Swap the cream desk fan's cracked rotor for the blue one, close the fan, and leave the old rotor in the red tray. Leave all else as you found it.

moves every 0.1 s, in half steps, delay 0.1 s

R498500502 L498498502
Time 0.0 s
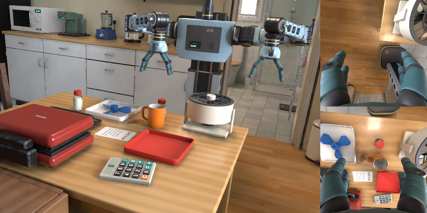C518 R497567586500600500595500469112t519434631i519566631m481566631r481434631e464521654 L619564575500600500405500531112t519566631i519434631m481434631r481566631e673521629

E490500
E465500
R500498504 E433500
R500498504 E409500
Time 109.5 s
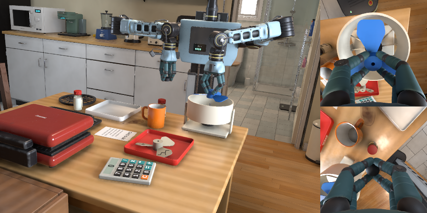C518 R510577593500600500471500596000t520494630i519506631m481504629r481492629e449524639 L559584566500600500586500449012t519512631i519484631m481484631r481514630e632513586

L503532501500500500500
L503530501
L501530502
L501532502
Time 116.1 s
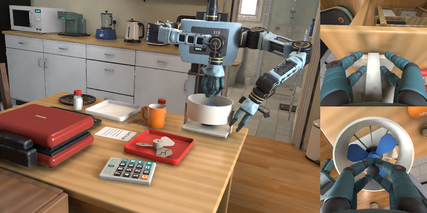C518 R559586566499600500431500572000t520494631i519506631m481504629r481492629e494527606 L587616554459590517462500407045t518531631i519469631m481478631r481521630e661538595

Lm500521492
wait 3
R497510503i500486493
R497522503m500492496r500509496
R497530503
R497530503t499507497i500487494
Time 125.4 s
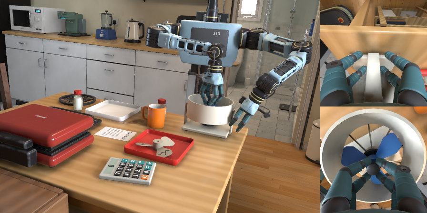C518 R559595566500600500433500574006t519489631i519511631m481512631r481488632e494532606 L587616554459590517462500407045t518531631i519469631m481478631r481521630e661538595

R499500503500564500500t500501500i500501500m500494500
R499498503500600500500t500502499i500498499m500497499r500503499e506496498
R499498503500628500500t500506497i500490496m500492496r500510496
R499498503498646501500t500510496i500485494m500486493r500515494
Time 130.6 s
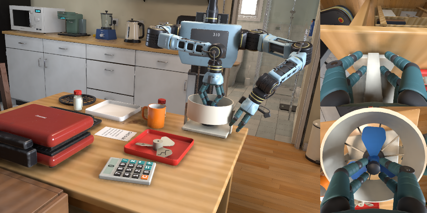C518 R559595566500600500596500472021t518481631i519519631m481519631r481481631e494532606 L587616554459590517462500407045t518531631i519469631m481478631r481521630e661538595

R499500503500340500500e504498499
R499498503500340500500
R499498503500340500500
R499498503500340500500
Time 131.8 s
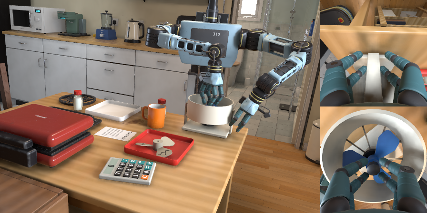C518 R559595566500600500435500576021t518481631i519519631m481519631r481481631e494532606 L587616554459590517462500407045t518531631i519469631m481478631r481521630e661538595

hold
hold
hold
Rt500505500i500495500m500495500r500505500
R499500503500502500500
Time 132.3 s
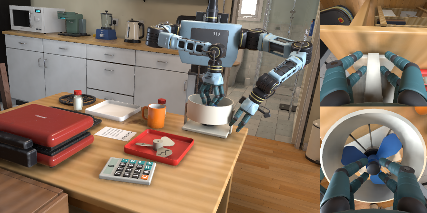C518 R559595566500600500431500572021t518481631i519519631m481519631r481481631e494532606 L587616554459590517462500407045t518531631i519469631m481478631r481521630e661538595

Rt500505500i500495500m500495500r500505500
R499500503500504500500t500505500i500495500m500495500r500505500
R499498503500508500500t500505500i500495500m500495500r500505500
R497498503500516500500t500505500i500495500m500495500r500505500
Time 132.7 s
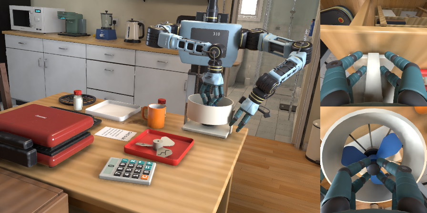C518 R559595566500600500432499573008t518488631i519513631m481513631r481487631e494532606 L587616554459590517462500407045t518531631i519469631m481478631r481521630e661538595

R497498503498538501500t500506500i500497500m500495500r500500499
R497498503497564499500t500506500i500500499m500494500r500499500
R499498503497600499500t500502499i500498499m500498499r500502499
R499498503499628498500t500506497i500491497m500492496r500509497e500502500
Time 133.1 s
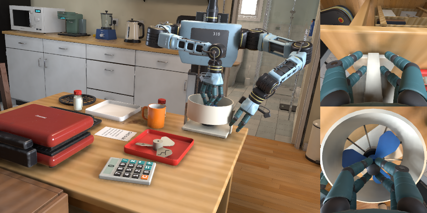C518 R559595566500600500451500587003t519492633i519511631m481510632r481488631e494532606 L587616554459590517462500407045t518531631i519469631m481478631r481521630e661538595

R499498503500646500500t500509495i500485494m500486493r500515494
R499498503500654500500t500512494i500483492m500483491r500517492
R499498503500656500500e506496498
R499498503500658500500m500484492
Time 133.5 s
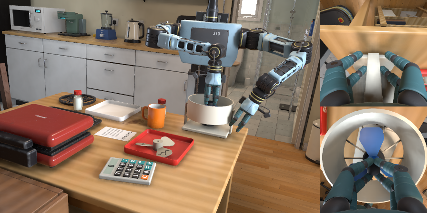C518 R559595566500600500528500596000t519494630i519508630m481509631r481491630e494533606 L587616554459590517462500407045t518531631i519469631m481478631r481521630e661538595

R498496501500658500500
R498496501500658500500
R498496501500658500500e504498499
R498496501498658501500
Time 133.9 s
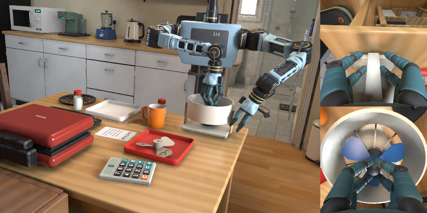C518 R559595566499600500592500539000t519494630i519507630m481509631r481491630e494533606 L587616554459590517462500407045t518531631i519469631m481478631r481521630e661538595

R496496501498658501500
R496496501497658499500
R496496501497658499500e498500501
R496496501497658499500
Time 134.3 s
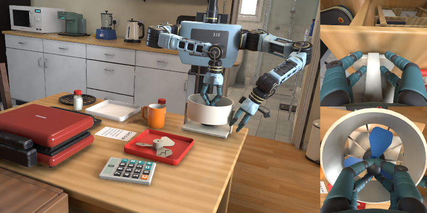C518 R559595566499600500589501454000t519494630i519507630m481509631r481492630e494533606 L587616554459590517462500407045t518531631i519469631m481478631r481521630e661538595

R496496501500658500500
R497496503500658500500e504498499
R497496503500660500500
R497496503498660501500
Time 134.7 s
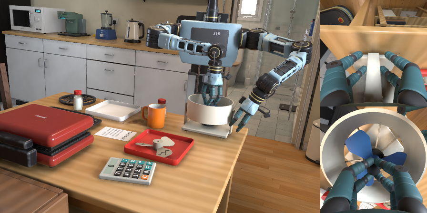C518 R559595566500600501521501402000t519494630i519507630m481509631r481492630e494533606 L587616554459590517462500407045t518531631i519469631m481478631r481521630e661538595

R497496503498658501500
R497496503498658501500e504496499
R497496503498658501500
R499496503498658501500
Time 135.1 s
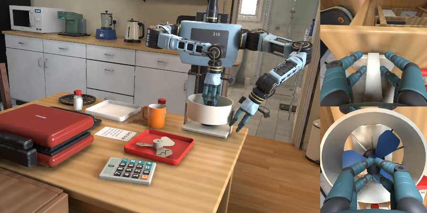C518 R559595566500600500437500422000t519494630i519507630m481509631r481491630e494533606 L587616554459590517462500407045t518531631i519469631m481478631r481521630e661538595

R499496503498658501500
R499496503498650501500e504498499
R499496503500608500500
R499496503500562500500
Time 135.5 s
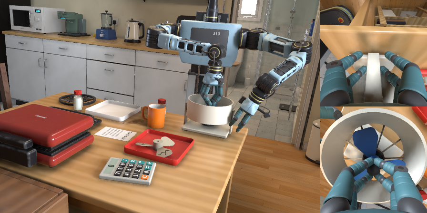C518 R559595566500600500400500497000t519494630i519507630m481509631r481491630e494533606 L587616554459590517462500407045t518531631i519469631m481478631r481521630e661538595

hold
hold
hold
hold
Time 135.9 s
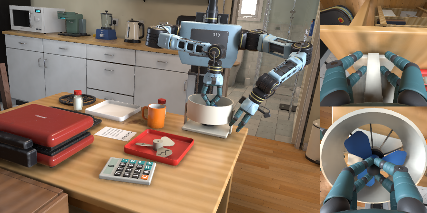C518 R559595566500600500401500515000t519494630i519507630m481509631r481491630e494532606 L587616554459590517462500407045t518531631i519469631m481478631r481521630e661539595

R497496503500498500500t499507496i500488494m500487493r500513494
R497496503500496500500t499499499i500497498m500496497r500504498
R497496503500494500500t499490500i500507500m500506499r500494500
R499496503500490500500t499488501i500511501m500509501r500491501
R499496503500472500500t499488501i500511501m500510501r500491501
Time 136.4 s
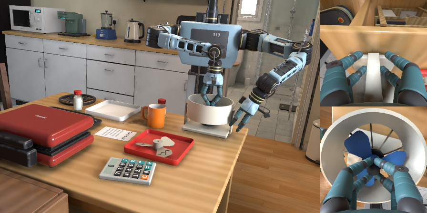C518 R559595566500600500401500512006t519488630i519511630m481511630r481488630e494532606 L587616554459590517462500407045t518531631i519469631m481478631r481521630e661539595

R499498503500448500500t500494501r500492501
R499498503500410500500t500499500i500503500m500503500r500497500
R497498503500378500500e500500500
R497498503500354500500i500499500m500499500r500501500
